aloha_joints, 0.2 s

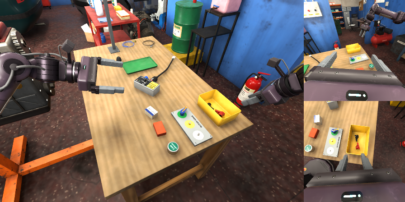R joints 68 51 -47 79 -83 -6 -121, 623 -273 199, 36 37 -86, 76 -65 4, 41. L joints 20 59 4 108 -64 29 -133, 517 206 318, 37 -89 -25, -93 -34 -16, 110. Torso joints 687. Camera 135 17 620, 69 14 -71, 20 -98 0
[0.341, 1.022, 0.069, 1.881, -1.125, 0.504, -2.327, 1.00, 1.184, 0.898, -0.818, 1.374, -1.451, -0.102, -2.111, 0.38, 0.687]

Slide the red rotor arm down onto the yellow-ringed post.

[0.341, 1.022, 0.070, 1.881, -1.125, 0.505, -2.327, 1.00, 1.370, 0.751, -1.103, 1.149, -1.436, -0.090, -2.189, 0.38, 0.687]
